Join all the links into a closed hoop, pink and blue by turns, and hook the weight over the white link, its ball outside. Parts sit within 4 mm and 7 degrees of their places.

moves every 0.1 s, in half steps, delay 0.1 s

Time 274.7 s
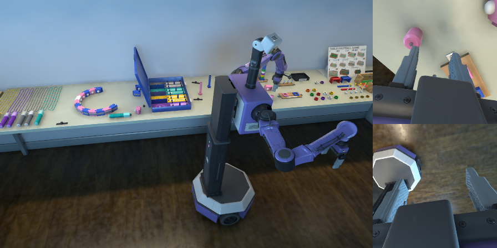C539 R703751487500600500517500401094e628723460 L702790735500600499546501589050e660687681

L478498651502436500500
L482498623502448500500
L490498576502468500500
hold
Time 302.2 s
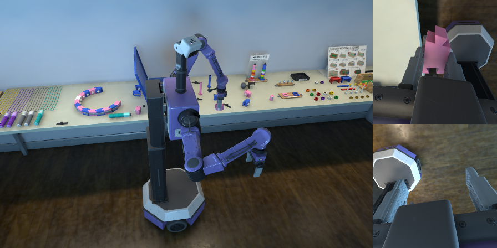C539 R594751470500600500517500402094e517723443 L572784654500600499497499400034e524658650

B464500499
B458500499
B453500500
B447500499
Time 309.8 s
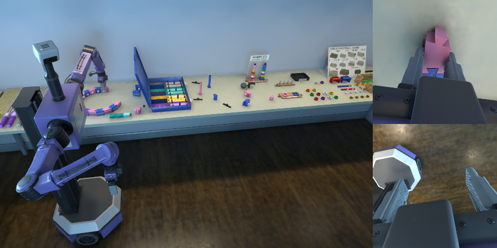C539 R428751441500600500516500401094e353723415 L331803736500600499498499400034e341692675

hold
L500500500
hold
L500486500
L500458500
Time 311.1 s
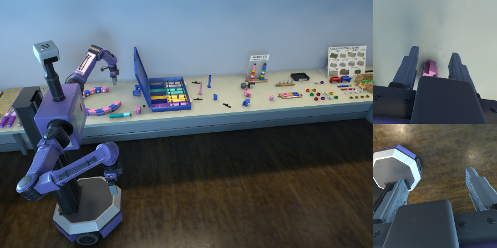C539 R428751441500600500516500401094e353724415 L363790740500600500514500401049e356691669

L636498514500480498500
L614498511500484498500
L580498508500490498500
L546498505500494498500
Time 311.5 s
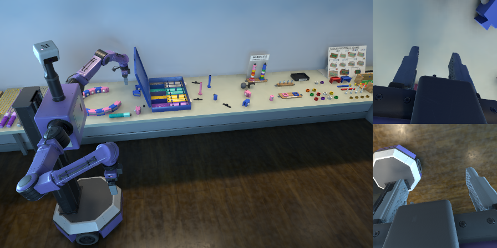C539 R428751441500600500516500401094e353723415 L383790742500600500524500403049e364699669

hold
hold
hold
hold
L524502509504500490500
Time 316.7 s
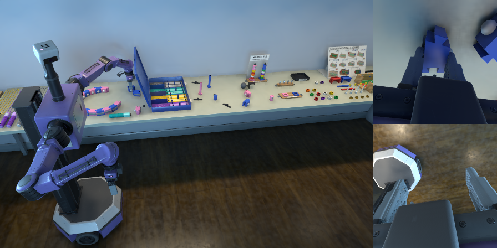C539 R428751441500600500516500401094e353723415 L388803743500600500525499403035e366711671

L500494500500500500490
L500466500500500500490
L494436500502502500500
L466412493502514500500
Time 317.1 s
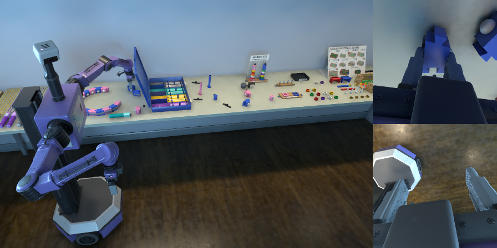C539 R428751441500600500516500401094e353723415 L388799743501600500525500403034e365708671

L428408486500528502500
L385428477500544502500e455396481
L353456470498556502500e440404484
L335478467498564502500e428418488
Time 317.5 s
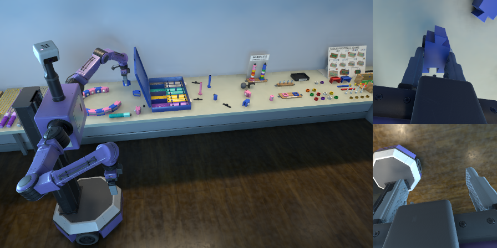C539 R428751441500600500516500401094e353723415 L373786740500600501504501400034e359691668

L333486465498566502500e420430490
L353490468498558502500e426446492
L383492473500546502500e440462494
L426496484500530502500e462478497
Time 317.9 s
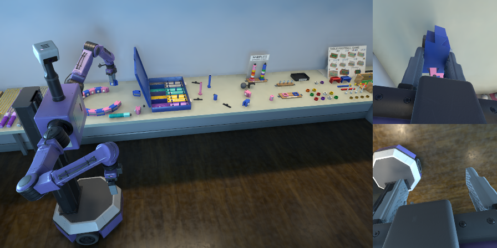C539 R428751441500600500516500401094e353723415 L349784735500600500472500404034e347681666

Le482492499
hold
hold
hold
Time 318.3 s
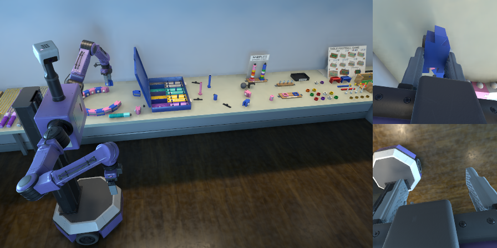C539 R428751441500600500516500401094e353724415 L344784734500600500465500406034e344680666

hold
L500522500500498498500
L502544500
L502556500
L500552500500498500500
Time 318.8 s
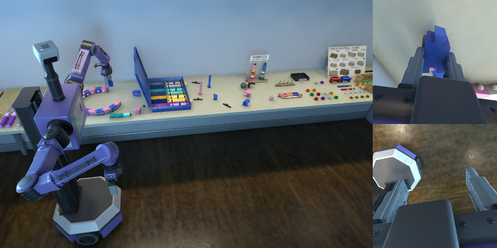C539 R428751441500600500516500401094e353724415 L345788734500600500466500406034e344682668

L500548500
L500550498
L500554498
L500556500
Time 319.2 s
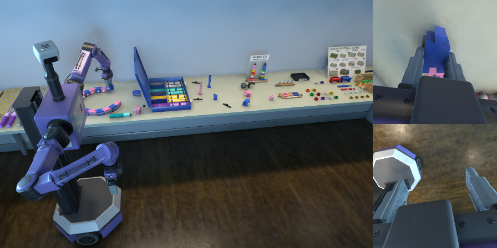C539 R428751441500600500516500401094e353724415 L345796734500600500466500406034e344687671

L498540500
L498522500
L500506500
hold
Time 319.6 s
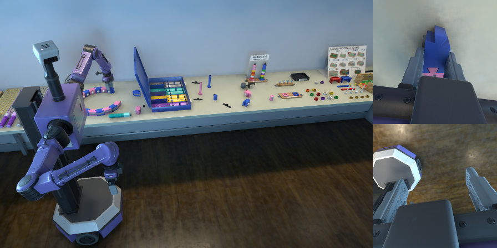C539 R428751441500600500516500401094e353724415 L344803734500600500466500406034e344690673

hold
hold
L500500500500500500515
hold
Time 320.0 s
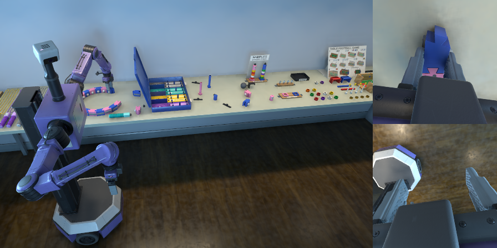C539 R428751441500600500516500401094e353724415 L345803734500600500466500406037e344690673

hold
hold
L500482500
L502452498
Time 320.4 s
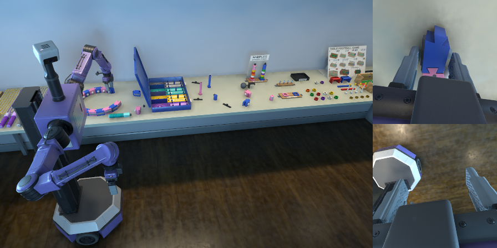C539 R428751441500600500516500401094e353724415 L345802734500600500466500406049e344690673

L519432477500504500500
L550432441500512500500
L579452406500520500500e546426435
L599472379500524500500
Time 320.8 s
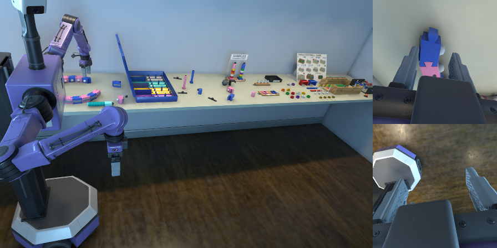C534 R458674421500600500531500405094e388647384 L339715693500600501476501403049e344603631

L623488382498522500500
L622496374498518500500
L619500367498514500500
L617500365
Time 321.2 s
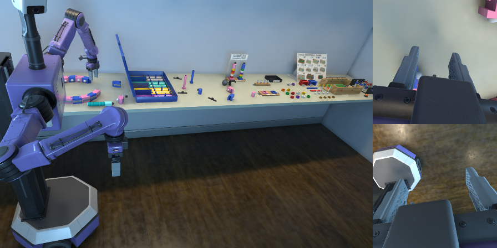C534 R458674421500600500531500405094e388647384 L359714673500600501465501406049e355593620

L615500363498506500500e566468419
L615500363
L613500363
L612500360
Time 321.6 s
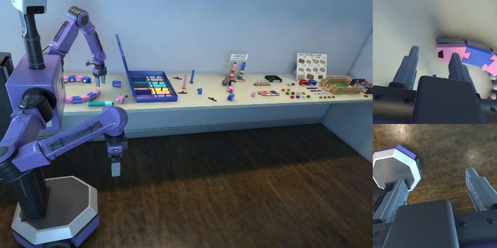C534 R458674421500600500531500405094e388647384 L378713651500600501463500407049e366588606

L610500360
L610500358
L610500358e551498397
L612500358
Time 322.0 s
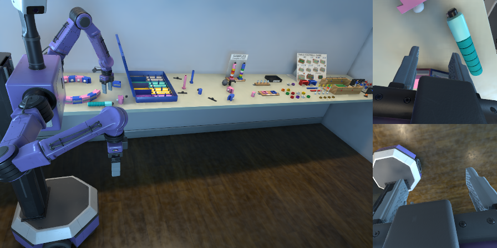C534 R458674421500600500531500405094e388647384 L396713629500600501463501407049e374587590

L612500358
L611500362
L604500374e523516424
L589502394e516512454
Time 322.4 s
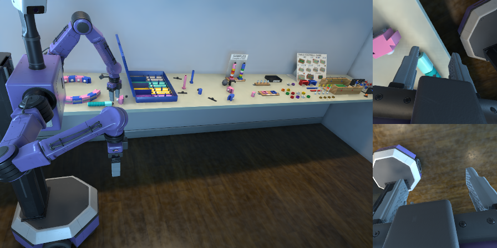C534 R458674421500600500531500405094e388647384 L414713607500600501463501407049e381589573

L565500425e508508481
L539500458e504504497
L518500482e502500504
hold
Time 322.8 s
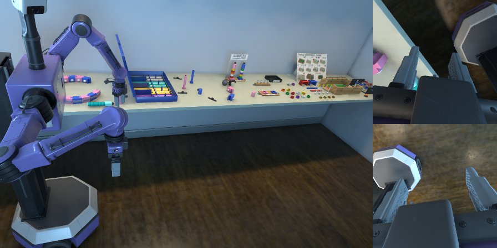C534 R458674421500600500531500405094e388647384 L422713597500600500463500407049e382590570

hold
hold
hold
B503500500
B508500500
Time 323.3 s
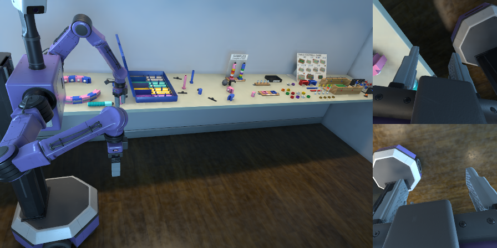C534 R458674421500600500531500405094e388647385 L422713597500600500463500407049e382589571

B514500500
B520500500
B526500501
B531500501
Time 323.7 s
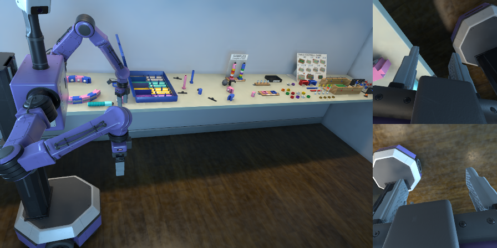C534 R464674423500600500531500405094e395647387 L428713599500600500463500407049e390589574

B536500501
B541500500
B546500501
B551500501
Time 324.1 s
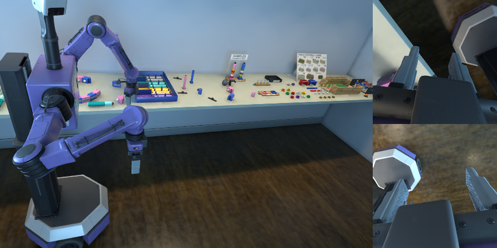C534 R479674428500600500531500405094e412647392 L443713604500600500463500407049e406589579

B555500501
B559500501
B563500501
B566500501
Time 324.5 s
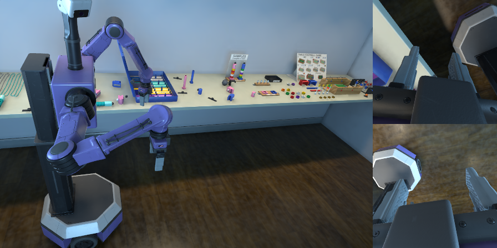C534 R502674436500600500531500405094e435647400 L466713612500600500463500407049e429589587

B569500501
B571500501
B573500501
B574500501
